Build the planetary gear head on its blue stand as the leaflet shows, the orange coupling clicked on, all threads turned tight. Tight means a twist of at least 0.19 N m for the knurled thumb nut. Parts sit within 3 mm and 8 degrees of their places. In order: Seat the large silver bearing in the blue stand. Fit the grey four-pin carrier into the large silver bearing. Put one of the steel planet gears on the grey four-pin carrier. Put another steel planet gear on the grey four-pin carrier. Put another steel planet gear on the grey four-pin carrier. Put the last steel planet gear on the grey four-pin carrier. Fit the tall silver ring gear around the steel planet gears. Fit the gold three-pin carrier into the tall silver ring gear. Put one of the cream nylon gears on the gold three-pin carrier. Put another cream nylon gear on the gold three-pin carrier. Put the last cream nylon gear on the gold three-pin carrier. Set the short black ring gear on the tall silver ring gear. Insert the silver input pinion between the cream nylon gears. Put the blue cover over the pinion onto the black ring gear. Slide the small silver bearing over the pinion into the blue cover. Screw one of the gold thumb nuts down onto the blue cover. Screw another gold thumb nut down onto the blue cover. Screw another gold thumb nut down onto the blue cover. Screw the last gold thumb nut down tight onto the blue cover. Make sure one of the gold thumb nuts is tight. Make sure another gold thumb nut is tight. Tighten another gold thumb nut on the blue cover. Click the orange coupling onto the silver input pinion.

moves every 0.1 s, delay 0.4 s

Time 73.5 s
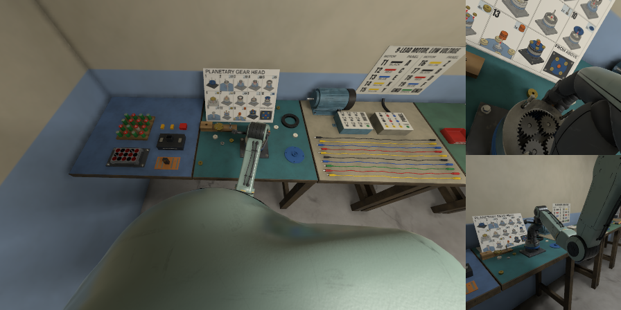C560 R536690385500600500538500593103t520496648i531619650m508618650r486552567e508661276

Rt500493499i499505499m500507500r500498505
Rm500505500r500499506
Rt500497500m500501500r500499506
Ri500499500m500498500r501499506
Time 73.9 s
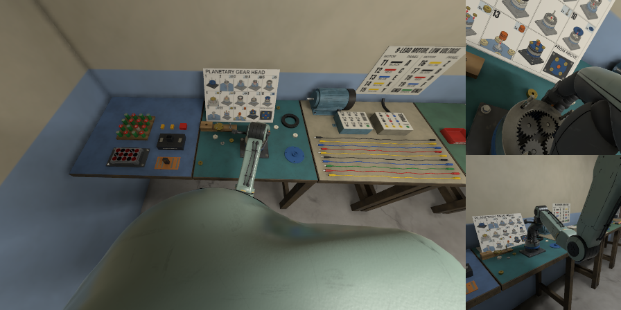C560 R536689385500600500537500593107t520494649i531621650m508620650r486552567e508661276

Rr501498505
Rr501498504
R500501500
hold
